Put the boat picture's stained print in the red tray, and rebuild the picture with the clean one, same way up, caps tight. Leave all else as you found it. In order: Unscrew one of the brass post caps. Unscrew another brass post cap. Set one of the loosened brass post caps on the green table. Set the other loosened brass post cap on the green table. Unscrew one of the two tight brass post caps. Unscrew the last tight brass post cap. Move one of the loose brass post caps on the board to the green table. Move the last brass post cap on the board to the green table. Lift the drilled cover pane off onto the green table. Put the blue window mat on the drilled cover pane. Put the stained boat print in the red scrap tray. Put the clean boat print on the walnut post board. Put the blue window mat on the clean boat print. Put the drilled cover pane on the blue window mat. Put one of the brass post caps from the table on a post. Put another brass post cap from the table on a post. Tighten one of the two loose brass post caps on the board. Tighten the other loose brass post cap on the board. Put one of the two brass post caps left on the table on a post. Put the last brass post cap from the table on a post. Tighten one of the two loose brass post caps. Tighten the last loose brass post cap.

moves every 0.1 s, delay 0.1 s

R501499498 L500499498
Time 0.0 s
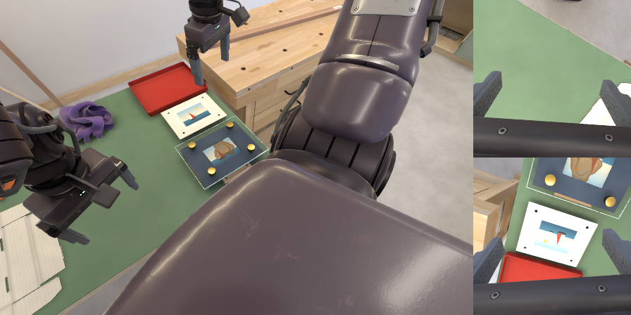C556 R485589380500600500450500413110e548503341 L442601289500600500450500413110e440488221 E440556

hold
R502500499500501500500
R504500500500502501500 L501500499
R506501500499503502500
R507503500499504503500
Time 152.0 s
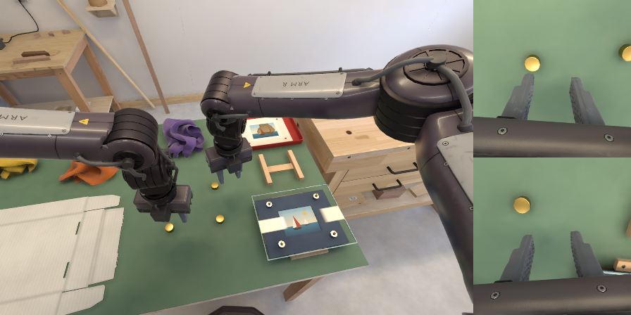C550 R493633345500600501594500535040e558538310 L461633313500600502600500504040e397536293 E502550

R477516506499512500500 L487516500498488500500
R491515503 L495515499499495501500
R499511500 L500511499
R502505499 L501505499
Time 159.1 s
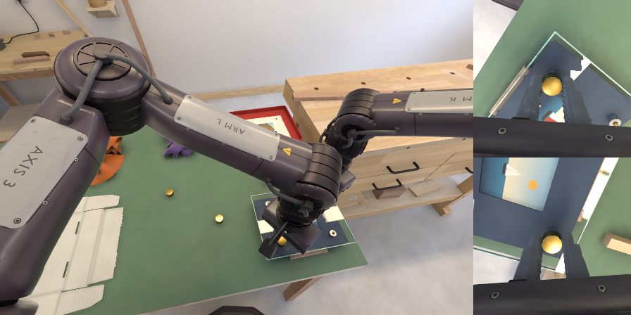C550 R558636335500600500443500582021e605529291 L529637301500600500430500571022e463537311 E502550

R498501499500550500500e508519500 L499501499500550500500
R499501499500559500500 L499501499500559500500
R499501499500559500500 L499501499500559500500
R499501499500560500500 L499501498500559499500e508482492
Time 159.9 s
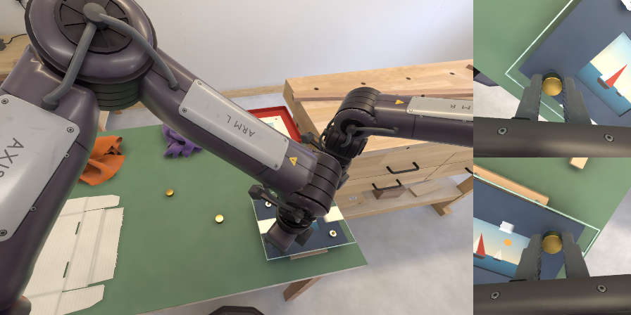C550 R558637335500600500583500556021e608538290 L529637301500600500572500569022e468523305 E502550

R499501499500560500500 L499501498500560500500e500502501
R499501499500560500500 L499501498500559500500e500502501
R499501499500560500500 L498501498500560500500e502499499
R499501498500560500500e501506500 L498501499500560500500e501500500
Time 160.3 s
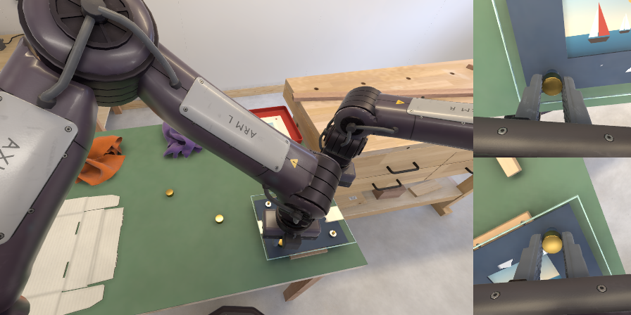C550 R558637335500600500595500470021e609541290 L529637300500600500599500487022e469521304 E502550

R499501498500560500500e499498501 L498501499500560500500e500502501
R499501498500561500500e499498501 L498501499500560500500e500504501
R499501498500560500500 L498501499500559500500e501502500
R499501498500560500500e499500501 L498501499500559500500e501501500
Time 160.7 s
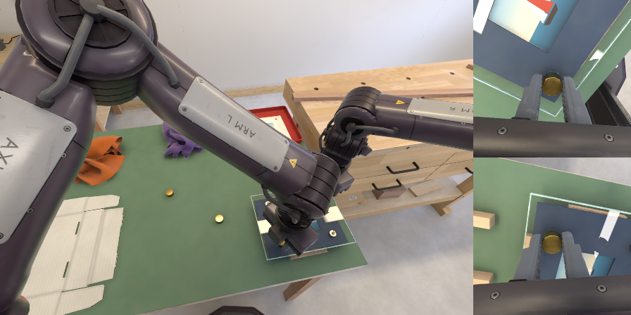C550 R558637335500600500536500407021e609541290 L529637301500600500551500414022e469521304 E502550

R499501498500560500500 L498501499500560500500e503500499
R499501498500560500500e500503500 L499501499500560500500e502501500
R499501498500560500500e499499501 L499501499500559501500e501504501
R499501498500560500500 L499500499500559500500e500505502
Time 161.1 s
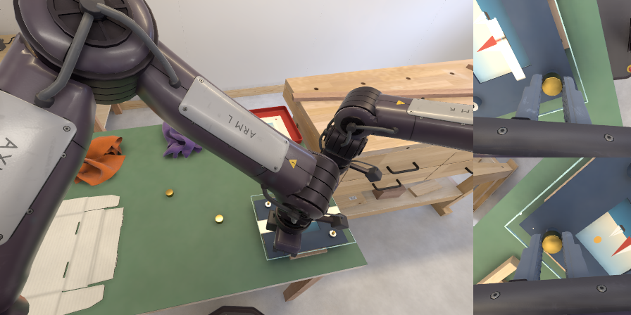C550 R558637335500600500449500414021e610542290 L529637301500600500465500406022e469520303 E502550

R499501498500559500500e500503501 L499500499500560500500e499504502
R498501498500559500500e499499501 L499500499500560500500e502500499
R499501498500556500510 L499501499500555500510
R499501498500536500500 L499501499500534500500
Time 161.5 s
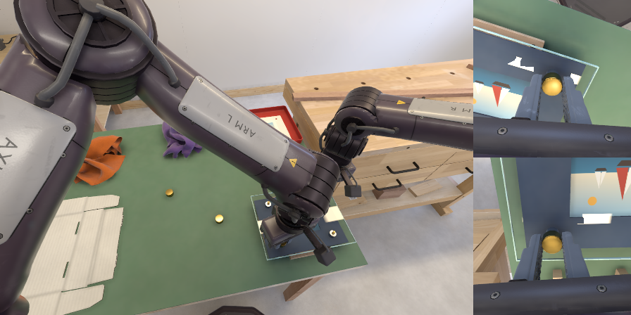C550 R558637335500600500400500494021e610542290 L529637301500600500403500478022e470519303 E502550

L499500499500512500500
hold
hold
hold
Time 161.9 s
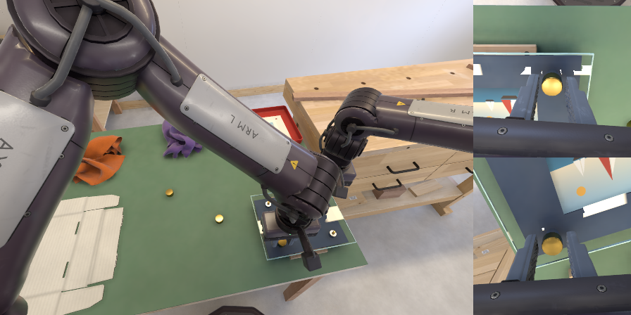C550 R558637334500600500400500505031e610543290 L529637301500600500401500489032e471518302 E502550

R499498499500496500500 L499500499500496500500
R499498500500475500500e496494503 L499500499500475500500
R499499500500453500500 L499499499500453500500
R499499500500443500500 L499499499500443500500
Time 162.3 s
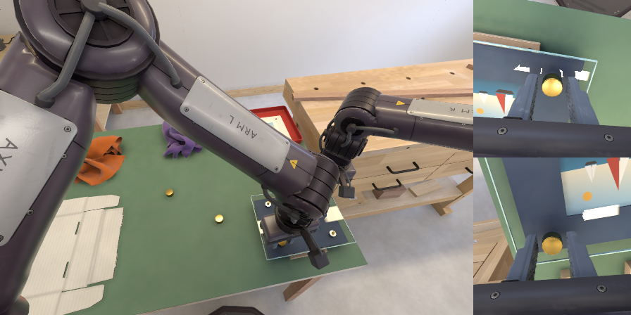C550 R558637335500600500402500480031e609542290 L529637301500600500407500463032e470520303 E502550

R499500499500441500500e496491502 L499500499500441500500
R499499499501441500500 L499500499501441500500
R499499499501441500500 L499499499501441500500
R499499498500441500500e494490503 L499499499500440500500
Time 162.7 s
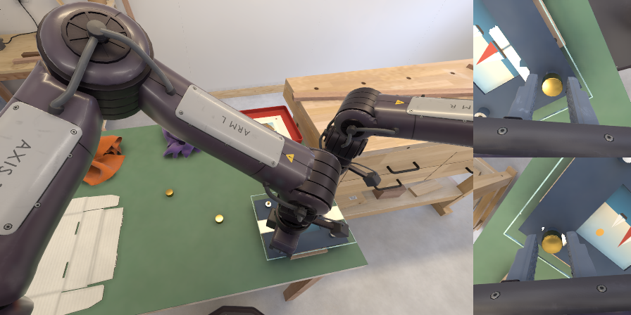C550 R558637334500600500454500411031e608538290 L529637300500600500470500405032e466528308 E502550

R499499499500441500500 L499500499500441500500
R499499499500441500500 L499500499500441500500
R499500499500441500500 L499499498500441500500
R499499499501440500500e497497502 L499499499501441500500e498508502
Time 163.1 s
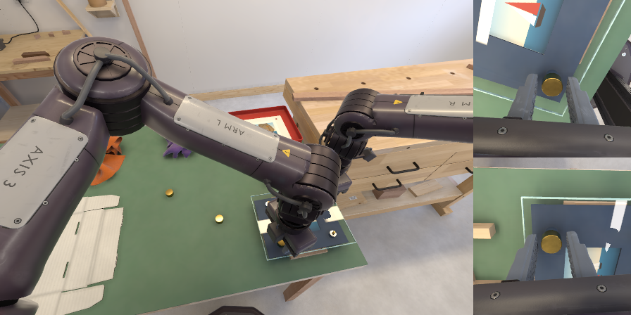C550 R558637334500600499550500414031e606533291 L529637300500600499565500424032e462539311 E502550

R499499499501441500500 L499500499501441500500e501502500
R500499499500441500500e499502501 L500500498500441500500e501500500
R499499499500440500500 L499500499500440500500e501503500
R499499499500441500500e500503501 L499499500500440500500e501499500
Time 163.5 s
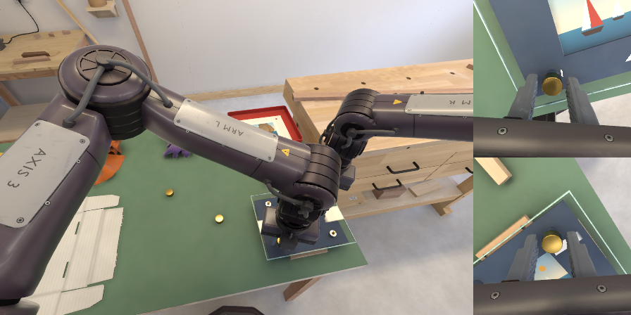C550 R558637335500600500597500475031e606532291 L529637300500600500600500492032e462539311 E502550

R499499499500441500500 L499499499500441500500e500500500
R499500499500441500500e500503501 L499499499500441500500e500500500
R499499499501441500500 L499500499500441500500e500499500
R499499499501441500500e499501501 L499500499501441500500e500501501
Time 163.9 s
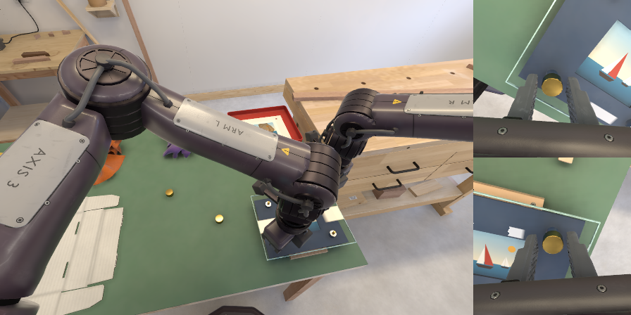C550 R557637334500600500581500559031e606533291 L529637300500600500569500573032e462539311 E502550

R499499499500440500500e500503501 L499499498501441500500e501501500
R499499499500440500500 L499499498500441500500e501503500
R500499499500441500500e499502501 L499499499500441500500e501498500
R499499499500441500500 L499500500500440500500e498501501
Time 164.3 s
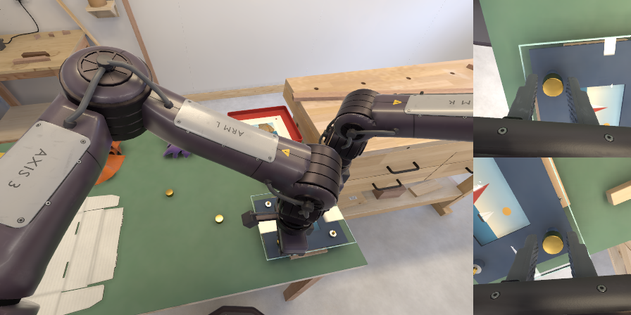C550 R558637334500600500503500600031e606532291 L529637300500600500486500599032e462540311 E502550

R499500499500445500468 L499500499500445500468
R499499499500466500500 L499499499500466500500
R499499499500488500500 L499499499500488500500
hold
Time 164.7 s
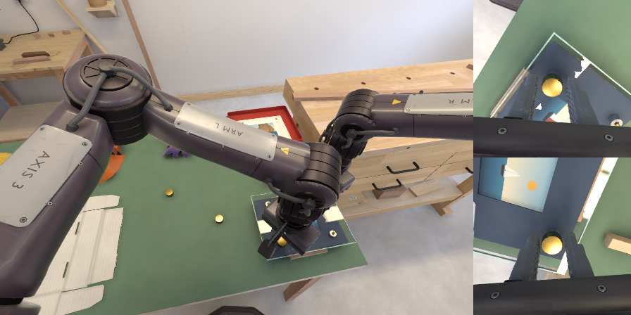C550 R558637334500600499443500582022e605531291 L529637300499600500430500571032e461542312 E502550

hold
hold
hold
hold
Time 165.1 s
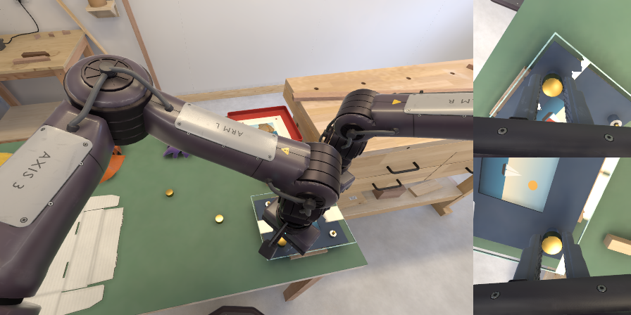C550 R558637334500600499443500582022e605531291 L529637300499600500430500571022e461542312 E502550

hold
hold
R499499499500525500500 L499499499500524499500
R499499499500550500500 L499500499500549499500e503484497
R499499499500558500500 L499500499500558500500
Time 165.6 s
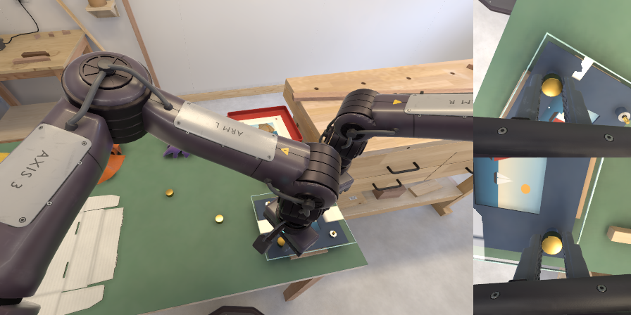C550 R558637334500600500466500594022e606532291 L529637300500600500450500586022e461541311 E502550

R499499499500559499500 L499499499500559500500
R499499499500559499500 L499499499500560500500
R499499499500559500500e502508500 L499500499500560500500e509481493
R499499498500559500500 L499500499500559500500
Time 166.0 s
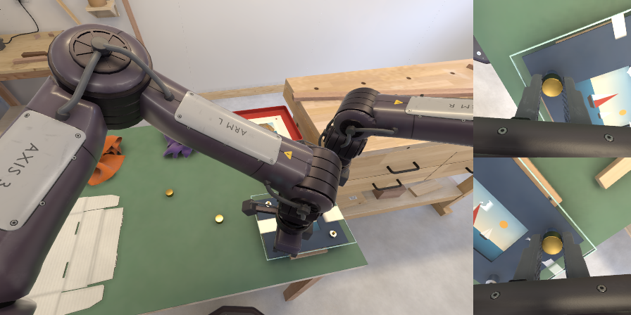C550 R558637335500600500551500586022e608537290 L529637300500600500536500593022e464533309 E502550

R499499498500559500500 L499500499500559500500
R499499498500559500500 L499500499500559500500e509482491
R499499498500559500500 L499500499500559500500
R499499498500560500500e498503502 L499500499500559500500
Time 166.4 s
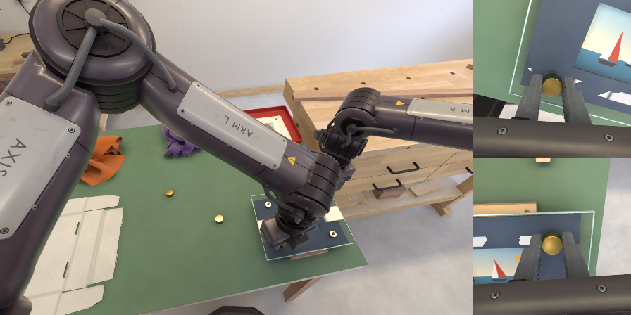C550 R558637335500600500599500514022e609541290 L529637300500600500595500530022e467525306 E502550

R499499498500560500500e497497502 L499500499500559500500e505493495
R498499498500559500500 L499500499500559500500e501502500
R498499498500559500500e498501502 L499500499500559500500e498505503
R498499498500559500500e498499502 L499500499500559500500e498506504
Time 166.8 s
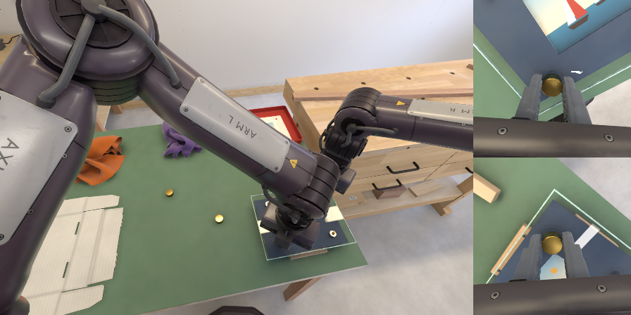C550 R558637335500600500572500431022e609542290 L529637300500600500583500445022e469520303 E502550

R498499498500559500500 L499500499500559500500e501501500
R498499498500559500500e498500501 L499500499500559500500e502500499
R498499498500559500500e498498502 L499500499500560500500e501501500
R498499499500559500500 L499500499500560500500e501500500
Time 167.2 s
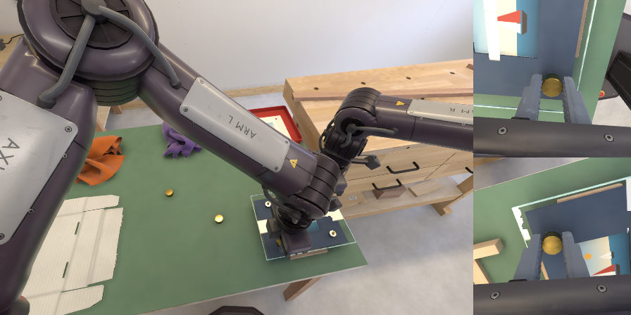C550 R558637335500600500491500400022e609542290 L528637300500600500509500400022e469521304 E502550

R498499499500559500500e499500501 L499500499500559500500e501501500
R498499499500559500500e498498501 L499500499500559500500e499504502
R498499499500559500500 L499500499500559500500e499504502
R498499499500560500500e499499501 L499500499500559500500e502498499
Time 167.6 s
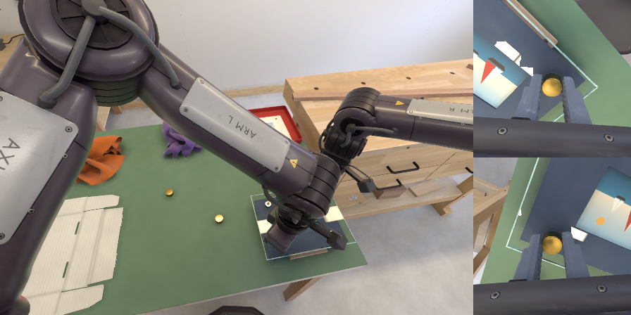C550 R558637335500600500417500444022e609541290 L529637300500600500428500431022e469521304 E502550

R499499499500556500510 L499500499500555500510
R499499499500534500509 L499500499500535500509
R499499499500512500500 L499500499500513500500
hold
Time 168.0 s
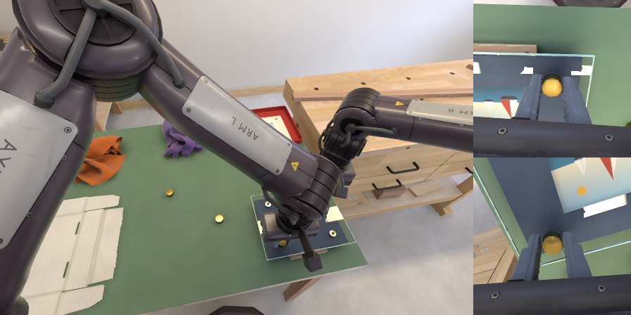C550 R558637335500600500400500505031e609543290 L529638300500600500401500488029e471519302 E502550

R499499499500496500500e500497500 L499499500500495500500
R499499499500475500500e498492501 L499499499500474500500
R499499499500453500500 L499499499500453500500
R499499499500442500500 L499499499500443500500
